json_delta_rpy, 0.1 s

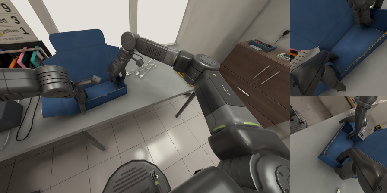R 606 -103 47, 17 -15 -97, -15 97 -18, 7, tips 16 37 123, 22 59 124, 7 59 124, -10 43 56, -22 42 51. L 525 93 26, -17 4 -99, -99 -2 16, 96, tips 6 5 123, 21 -103 125, 2 -109 124, -11 -100 123, -28 -103 103. Base. Head -24 40. Camera 186 -36 445, 53 -31 -79, -40 -91 9

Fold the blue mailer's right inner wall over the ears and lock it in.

{"right": {"position": {"x": -0.4, "y": -1.3, "z": 0.2}, "rotation": {"roll": 1.7, "pitch": 0.6, "yaw": 0.4}, "grip": 0.00}, "left": {"grip": 0.97}}
